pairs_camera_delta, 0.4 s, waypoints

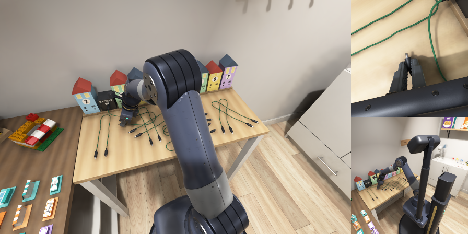R -255 29 749, -43 62 65, -5 -74 67, 11. Base. Head -16 48. Camera 600, 0 -67 -74

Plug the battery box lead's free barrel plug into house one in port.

position x=-4 y=-41 z=-22 rotation rx=-0.1 ry=+10.8 rz=+11.8 grip=-11 | base forward=+0 left=+0 turn_left=+0.0
